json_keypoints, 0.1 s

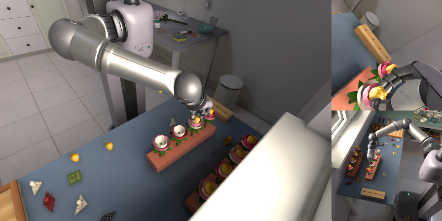R 523 -69 145, 3 1 -100, 1 100 1, 19, tips 13 24 105, 20 55 105, 6 54 106, -8 35 50. Base. Camera 723 -423 549, -51 50 -70, 66 75 6
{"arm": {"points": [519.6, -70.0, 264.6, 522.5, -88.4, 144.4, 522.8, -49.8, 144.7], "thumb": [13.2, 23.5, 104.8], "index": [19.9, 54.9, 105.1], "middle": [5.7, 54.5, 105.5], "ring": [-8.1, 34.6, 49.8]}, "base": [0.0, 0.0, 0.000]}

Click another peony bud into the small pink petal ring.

{"arm": {"points": [519.9, -70.0, 262.6, 521.3, -89.8, 142.5, 524.6, -48.2, 142.9], "thumb": [13.2, 21.5, 104.8], "index": [19.9, 57.9, 105.1], "middle": [5.7, 56.5, 105.5], "ring": [-8.1, 34.9, 50.4]}}
